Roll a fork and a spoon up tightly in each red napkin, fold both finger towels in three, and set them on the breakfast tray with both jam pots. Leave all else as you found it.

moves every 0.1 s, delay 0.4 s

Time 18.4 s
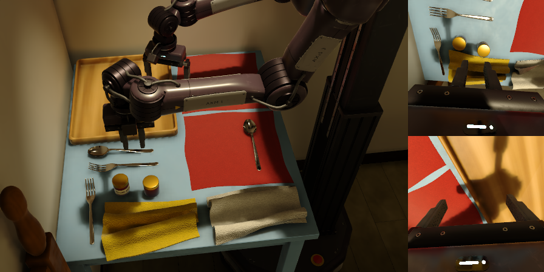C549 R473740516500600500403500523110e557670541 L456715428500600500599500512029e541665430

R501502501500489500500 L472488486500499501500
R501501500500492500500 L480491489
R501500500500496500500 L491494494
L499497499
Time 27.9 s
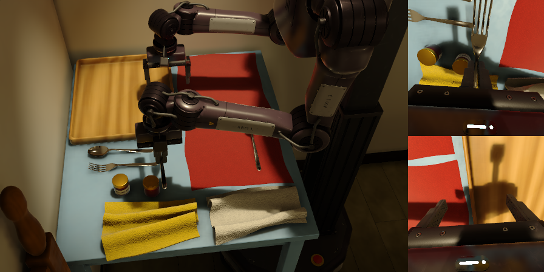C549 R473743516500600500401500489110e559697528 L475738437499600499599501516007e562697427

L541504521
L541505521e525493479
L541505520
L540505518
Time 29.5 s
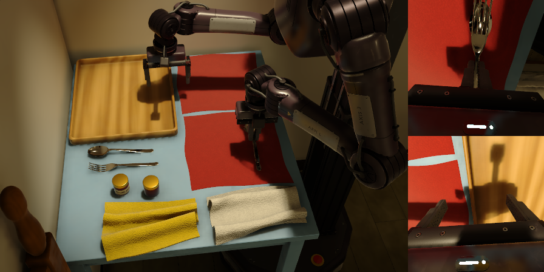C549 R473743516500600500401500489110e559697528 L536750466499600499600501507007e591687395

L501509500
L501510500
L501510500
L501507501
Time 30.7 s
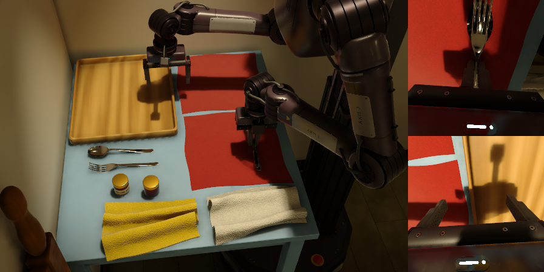C549 R473743516500600500401500489110e559697528 L536756466500600499600500507007e591688395

hold
hold
L500493500
L501485499
L502479498
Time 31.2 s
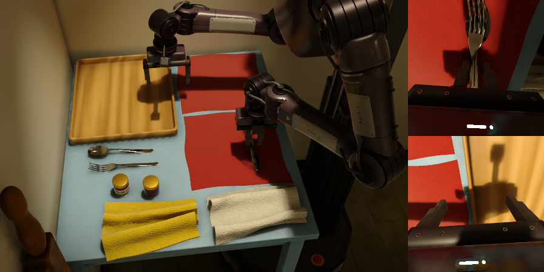C549 R473743516500600500401500489110e559697528 L537756466500600499600500507024e591688396

L503476496500500500510
L506477492500499500500
L510479488500497500516
L511484486500496500500
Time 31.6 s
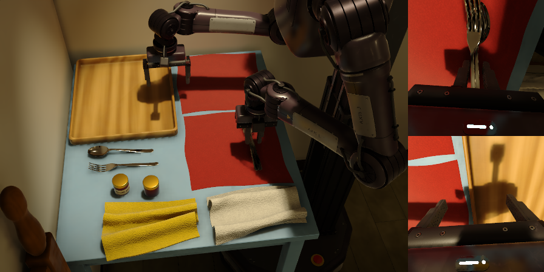C549 R473743516500600500401500489110e559697528 L536753466500600500600500507024e592687395

L509489488500497500500
L505494494
hold
hold
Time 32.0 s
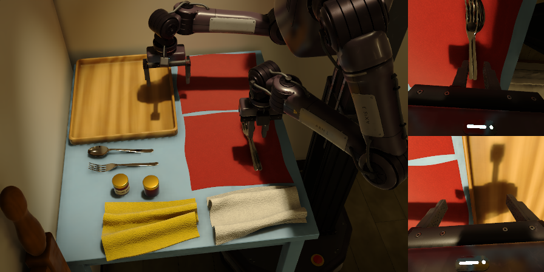C549 R473743516500600500401500489110e559697528 L538745463500600500600500508026e596684392

hold
hold
L501500500
R501500501
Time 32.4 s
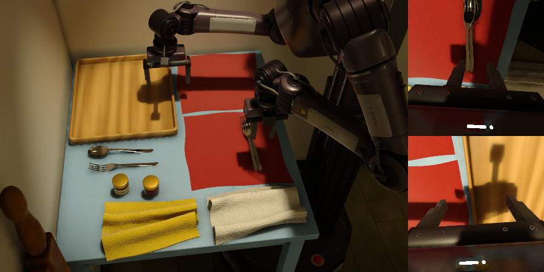C549 R473743516500600500401500489110e559697528 L541740459500600500599500512040e598681389

Re499496503 L501500500e499496500
Re499492506 Le499492500
R501500500e499489508 Le499489501
R501501500e499487510 Le499487501
Re498484511 Le498485501
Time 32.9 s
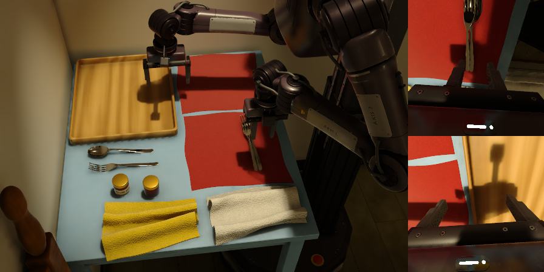C549 R473743516500600500401500489110e559697528 L541741459500600500599500512040e598681389

Re498482512 Le498484502
Re497481513 Le498483502
Re497480513 Le498482502
Re496480513 Le497482503
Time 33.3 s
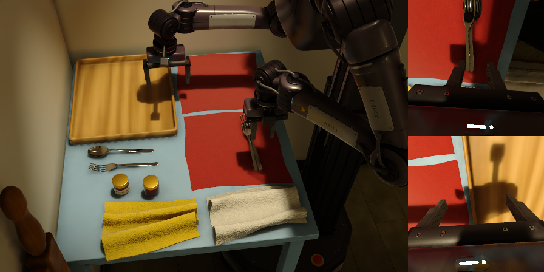C549 R473743516500600500401500488110e558692531 L541741459500600500599500512040e598677389

Re496480513 Le497483503
Re495480512 Le497483503
Re495480511 Le498484504
Re495482509 Le498486504
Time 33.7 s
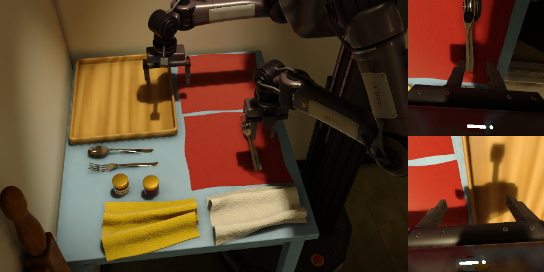C549 R473743516500600500401500489110e557684536 L541741459500600500599500512040e597669390

R501498500e496485507 Le498488503
Re497488505 Le498491502
Re497491503 L501499500e498493502
Le499496501
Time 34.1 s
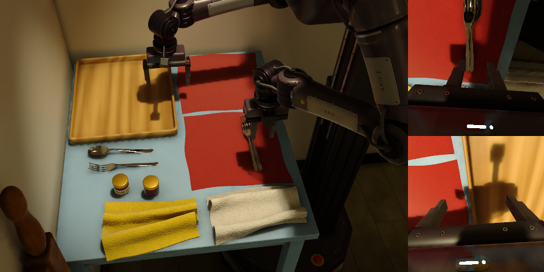C549 R473743516500600500401500489110e556675542 L541741459500600500599500512040e595662391

hold
hold
B499501500
L501499500 B494508500
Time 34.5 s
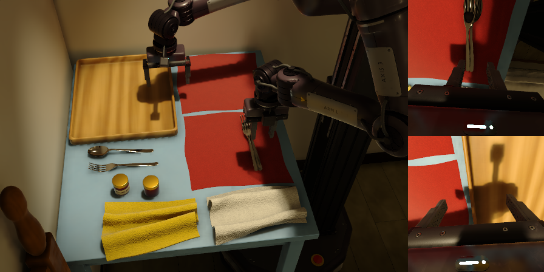C549 R473743516500600500401500489110e554670544 L541741459500600500599500512040e594657392

B485519500
B478528500
B477529500
B483522500
hold
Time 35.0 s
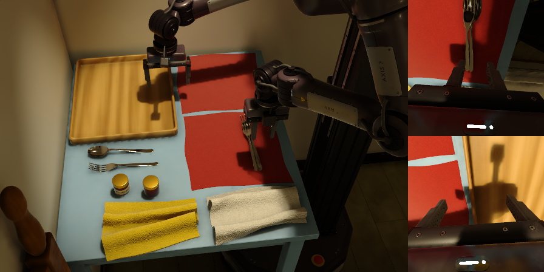C549 R473743516500600500401500489110e555669543 L541741459500600500599500512040e595657391

hold
hold
hold
hold
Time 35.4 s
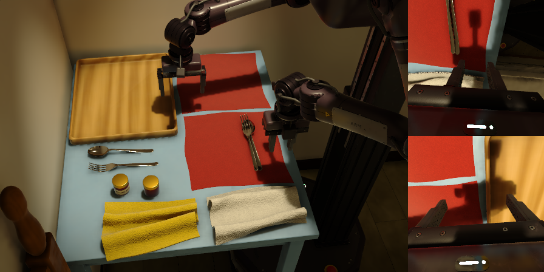C549 R486742503499600500401499488110e566669533 L554740446499600500599501512040e605657380

hold
hold
hold
hold
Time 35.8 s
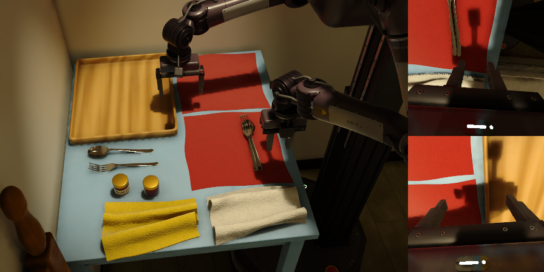C549 R483743506500600500401500489110e565669533 L551741449500600500599500512040e605657381

hold
R510500499500500500492 L501501501
R523499496500500500479 L502503500500500500497
R534499494 L503505500500500500497
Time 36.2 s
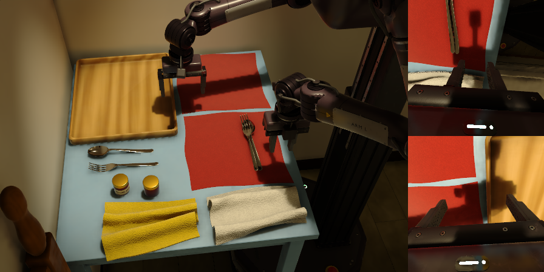C549 R485742504500600500401500489110e565669533 L553740447500600500599500512040e605657380

R540499492500500500465 L503507501
R544500491 L502508502
R544500491500500500472 L500507502
R544500490 L500507501
